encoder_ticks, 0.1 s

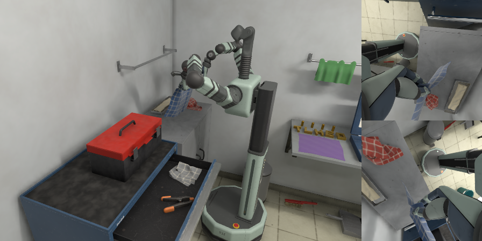R joints 144 37 78 124 63 -29 172, 427 -76 1220, 78 38 -50, -54 0 -84, 0, tips 13 32 106, 18 41 105, 3 38 106, -11 39 102. L joints 145 55 76 126 68 -33 151, 429 157 1219, 75 -47 -47, 53 0 85, 0, tips 13 -32 105, 18 -42 106, 3 -40 106, -10 -38 103. Torso joints 797. Base. Camera -316 1525 1734, 43 -79 -44, -88 -48 2
3689,2469,2939,3456,2763,1720,4001,0,13,32,106,18,41,105,3,38,106,-11,39,102,3697,2679,2910,3477,2820,1675,3768,0,13,-32,105,18,-42,106,3,-40,106,-10,-38,103,797,0,0,2048

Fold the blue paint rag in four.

3682,2476,2928,3445,2763,1723,3982,0,14,47,100,17,33,102,4,34,103,-11,39,102,3687,2661,2906,3461,2815,1680,3767,0,14,-46,101,17,-34,102,3,-34,104,-10,-38,102,797,-43,20,2107
